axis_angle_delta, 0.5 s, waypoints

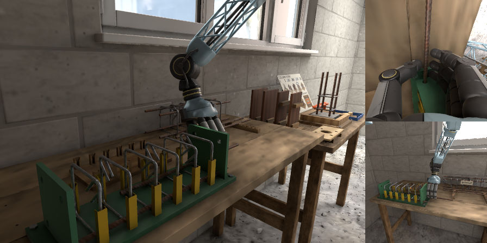R 507 -293 23, -37 6 -93, -92 14 37, 16, tips 0 -21 176, 30 18 178, 0 18 178, -30 18 179. Camera 132 344 318, 58 -78 -25, -80 -60 2

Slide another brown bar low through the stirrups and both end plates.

position: -0.3 -2.4 0.2; rotation: -0.22 -0.96 0.19 2.7; gripper: 1.8; thumb: 0.0 0.0 0.0; index: 0.0 0.1 0.0; middle: 0.0 0.1 0.0; ring: 0.0 0.1 -0.1
